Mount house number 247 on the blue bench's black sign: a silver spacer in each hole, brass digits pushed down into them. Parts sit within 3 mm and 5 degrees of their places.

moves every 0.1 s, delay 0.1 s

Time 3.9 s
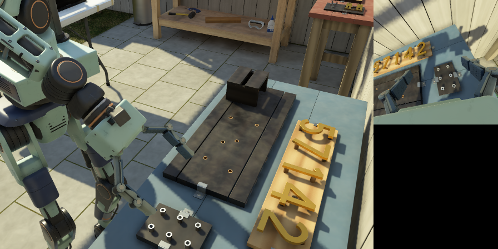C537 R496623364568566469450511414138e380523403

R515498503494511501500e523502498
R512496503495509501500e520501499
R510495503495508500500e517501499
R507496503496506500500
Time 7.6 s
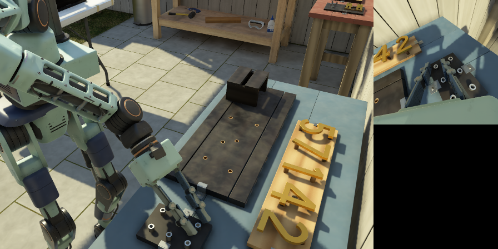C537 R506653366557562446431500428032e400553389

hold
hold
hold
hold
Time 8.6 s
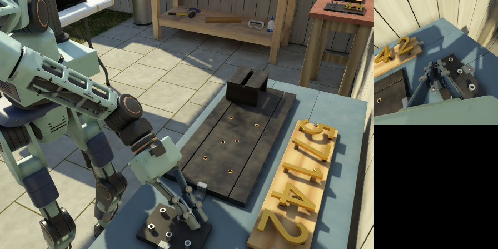C537 R506651366557562446431500428012e400552390

R502485504500499500500
R506486511500498500500
R512488523500495500500
R518489534500493500500
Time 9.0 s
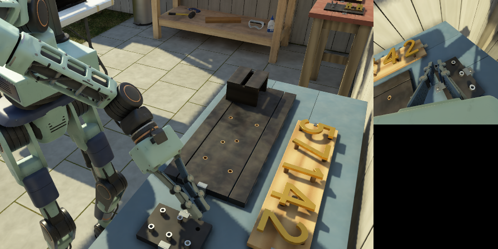C537 R508644370558562447433500426012e400546392

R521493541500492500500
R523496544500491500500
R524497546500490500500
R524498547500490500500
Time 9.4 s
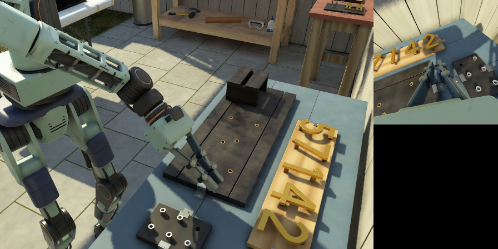C537 R517641388565562455443500418012e407543393

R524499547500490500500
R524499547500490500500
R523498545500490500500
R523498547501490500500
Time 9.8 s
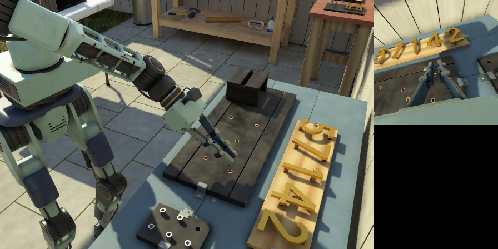C537 R528641408571562465456500410012e418544396

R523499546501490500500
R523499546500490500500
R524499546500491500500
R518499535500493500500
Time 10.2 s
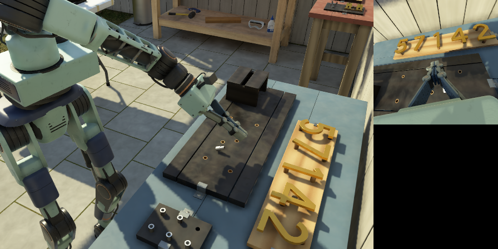C537 R538640429575562476469500405000e429545400

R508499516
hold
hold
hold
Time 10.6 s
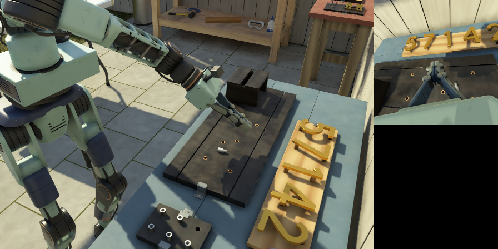C537 R542640435576562479473500404000e435546403

R500500500499498500530
R499499500497496501500
R498498499494493502500
R497497500492491503500
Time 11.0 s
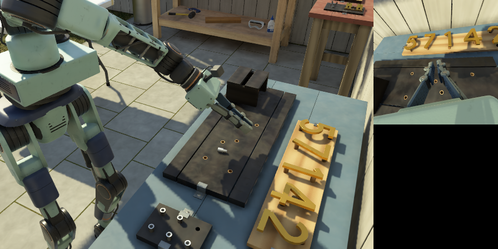C537 R542639435576562480478496403017e434545403

R496497499490489504500
R496497499489487504500
R497496499489486504500
R497497498490487504500
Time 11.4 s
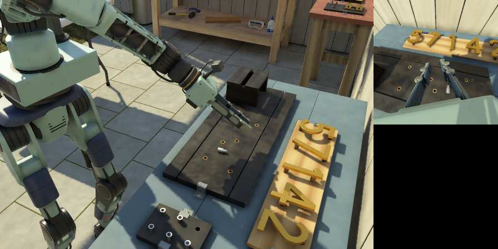C537 R540638435576563484496480402030e433537406

R497497499489487504500
R496497499489486504500
R496497499489486504500
R496498498489487503500
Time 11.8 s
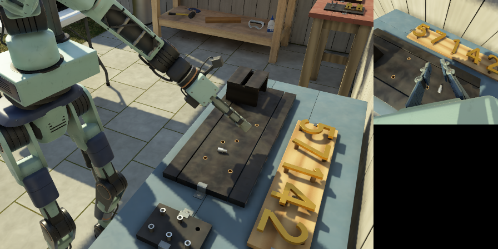C537 R539637434575566489518465408030e432530410

R497498499489487504500
R497498500489487504500
R496498499489487504500
R496499499489486504500
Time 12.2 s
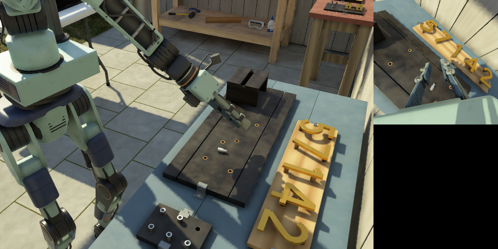C537 R537636434573568493538452421030e432523415

R497499499489486504500
R496499498489487504500
R496499498489487504500
R497499499489487504500
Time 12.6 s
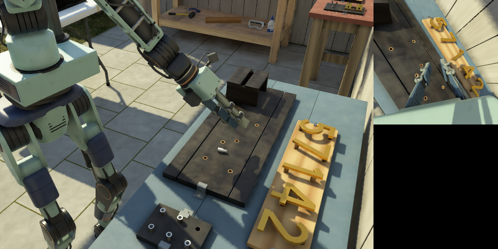C537 R535635433569572496556443440030e433518420

R497500499490487504500
R496500499489487504500
R496501499489487504500
R496501499489487504500
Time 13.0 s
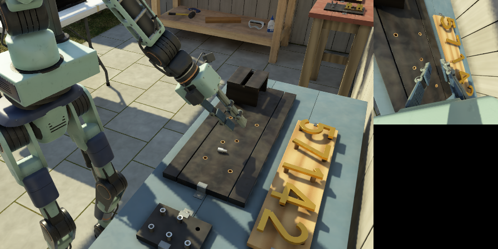C537 R534635433566575497569438463030e434513426

R496501498489486504500
R497501498489486503500
R497502499489487503500
R496502499489487504500
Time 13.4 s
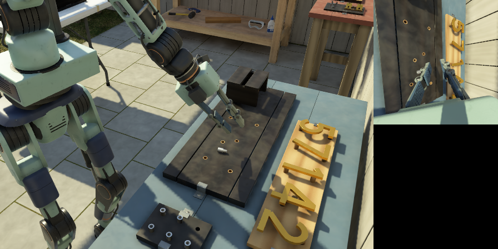C537 R532636432562578498578438489030e435511431

R496502499489487504500
R496503499489487504500
R497503499489487504500
R497503498489487504500
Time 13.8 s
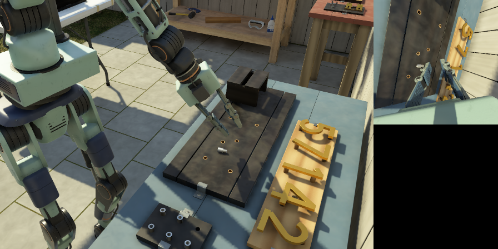C537 R530637432558582497581443515030e438509436

R496503498489487504500
R496504498489487504500
R496505499489487504500
R496505499489487504500
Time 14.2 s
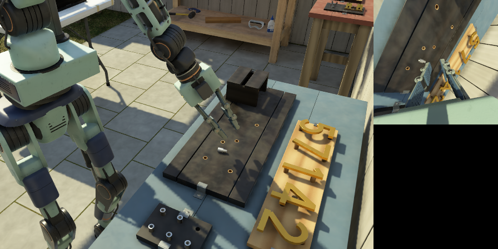C537 R529639431554584494578453541030e440508441

R496505498489487504500
R497505498489487504500
R497506498489487503500
R496507499489487503500
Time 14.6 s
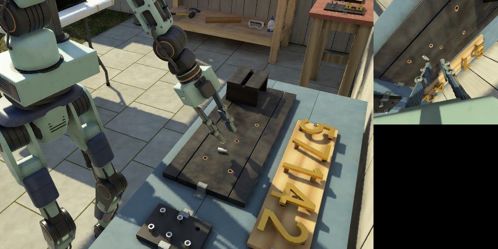C537 R527641430550586490570466563030e443508447

R496507499489487504500
R497506499489487504500
R496507498489487504500
R496507498488487504500
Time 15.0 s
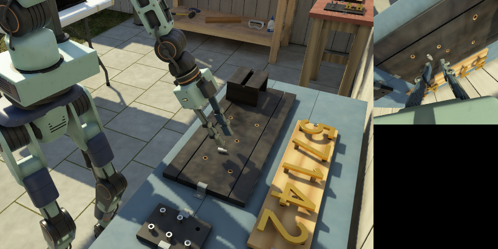C537 R526644430548587486557482580030e447508453

R496507499489488504500
R497506499491489503500
R498504498493492502500
R498502499496495502500
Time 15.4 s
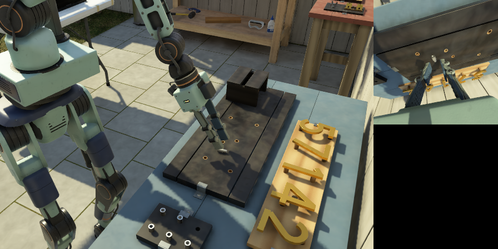C537 R524646429546587482543496590030e451509460

R499501501498498501500
hold
hold
hold
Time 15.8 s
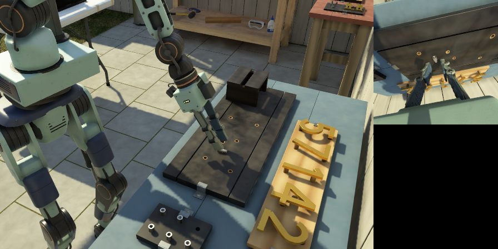C537 R524647429546587480539500592030e452510462

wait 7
R501503500500499500500
R501506500500498500500
R500508500
R500508500
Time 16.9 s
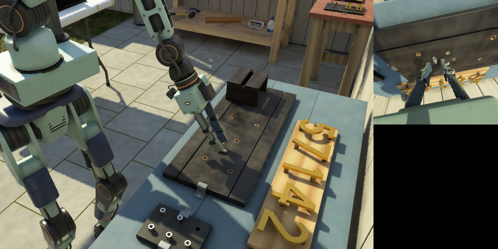C537 R524649429546587481538500593030e453511461

R500508500
R500508500
R500506500
R500504500
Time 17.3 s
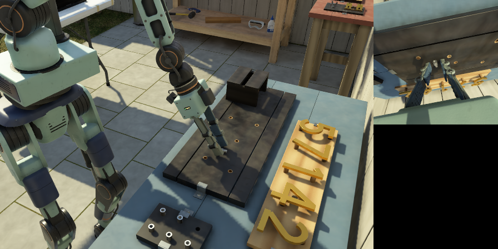C537 R524652429546587481537500593030e455513461

R500504500
R500505500
hold
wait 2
R500502500501499500500
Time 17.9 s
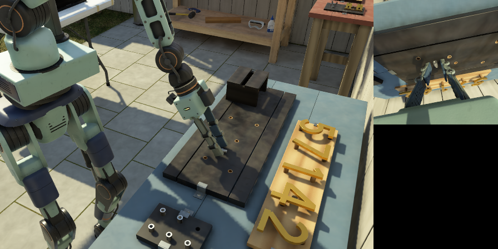C537 R524652429547586481537500593030e456514461

R500499500501498500500
hold
R500500500
hold
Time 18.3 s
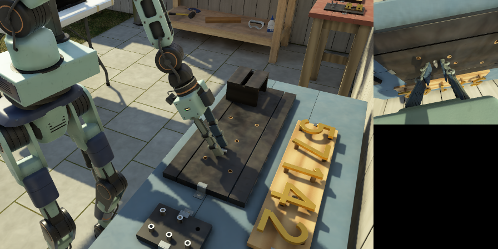C537 R524652429547586482536500593030e455513459

hold
hold
R500501500500500500470
hold
hold
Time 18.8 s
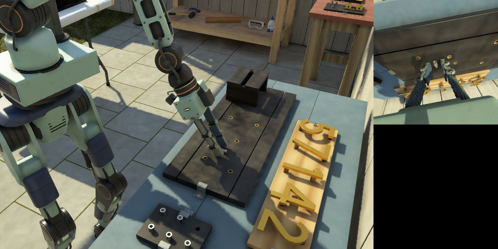C537 R524652429547586482536500593028e455513459

hold
hold
hold
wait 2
R500495500
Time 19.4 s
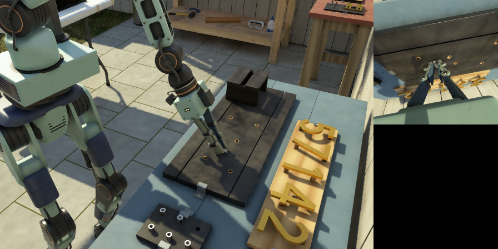C537 R524652429547586482536500593012e455513459

R500489500
R499483500
R500481500
R501487500501501500500
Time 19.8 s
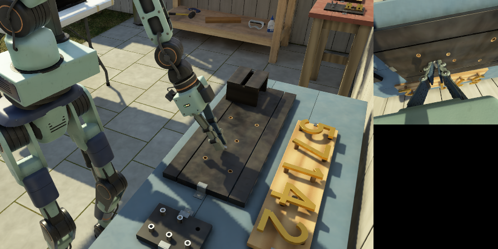C537 R524648429547586482536500593012e452510459

R501495501503504499500
R501498501505507497500
R501497501507510496500
R501497501509512496500
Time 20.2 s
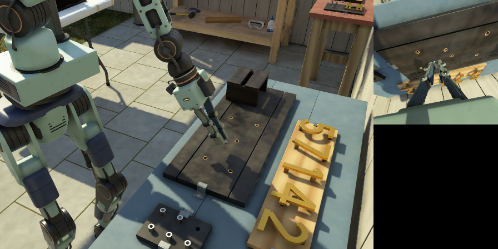C537 R524644429548586483541495591012e449508458

R502497502510514495500
R502497502510514495500
R502497502510514495500
R502497502511514494500
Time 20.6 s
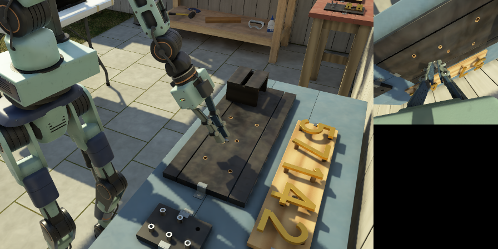C537 R525643430550585485556481581012e447508454

R502497502511514494500
R502497501510514495500
R502498502510514495500
R502498502510514495500
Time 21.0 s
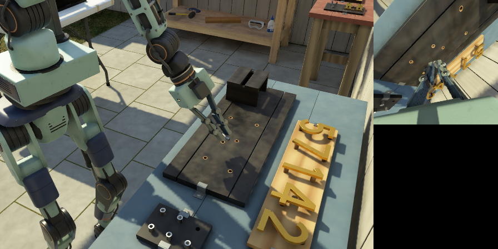C537 R526642431555583487571463560012e445507450

R501498502510513495500
R501498502510513495500
R502498501510514495500
R502498501510514495500
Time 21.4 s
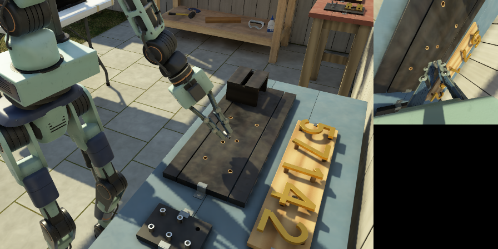C537 R526641432559580488578449538012e443508446

R502499502511514494500
R502499502510514494500e499502494
R501499502510514495500
R502499502510514495500
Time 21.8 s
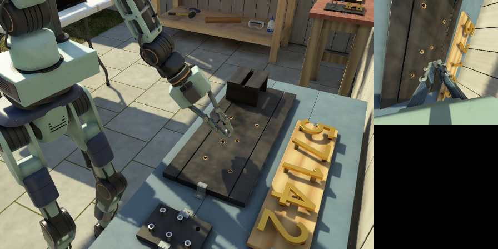C537 R527640432563577487578438511012e442509442

R502499501510514495500
R502499502510514495500
R501499502510514495500
R501500502510514495500
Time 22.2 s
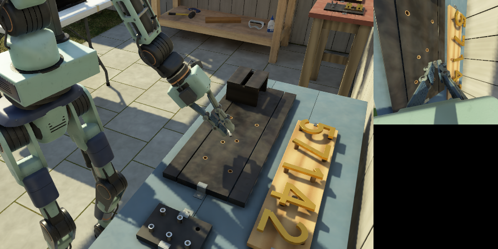C537 R528640433565574484573433485012e442510440

R502500501510513495500
R502500501510513494500
R502500502511512494500
R502500502512511494500
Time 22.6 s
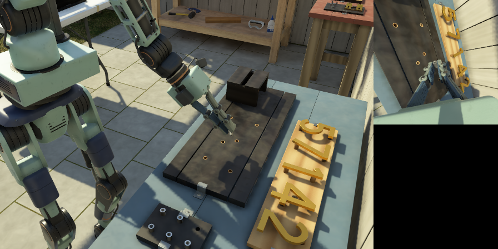C537 R529639434568571482561432460012e441512436

R502500502513511494500
R502501502513510494500
R503501502513510493500
R503502503513510493500
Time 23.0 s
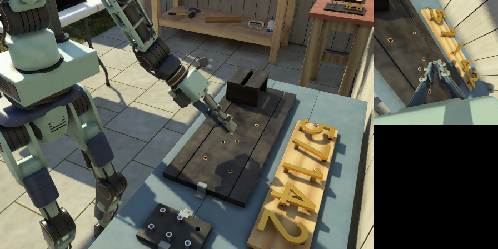C537 R530640435571568483547436438012e439516429

R503502503513510493500
R503502502513511493500
R502503502513511493500
R502503502513510493500
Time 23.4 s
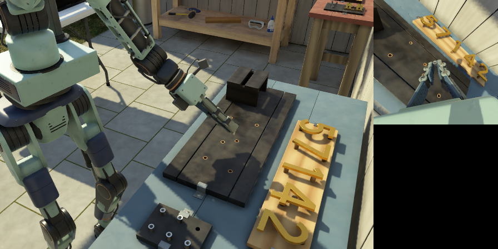C537 R531640436575564484528447420012e438523419

R502503502513510493500
R502504502513510493500
R502505503513511493500
R503505502513511494500e500523486
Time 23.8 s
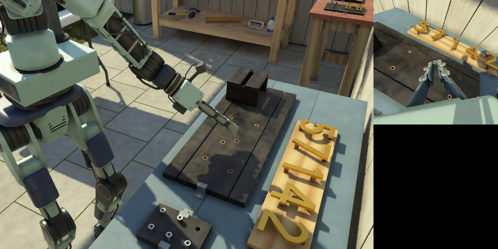C537 R532642437579559484510462408012e436532411

R503505503513510493500e499524486
R502505502513510493500e498527486
R502505502512510494500
R501503501508506496500
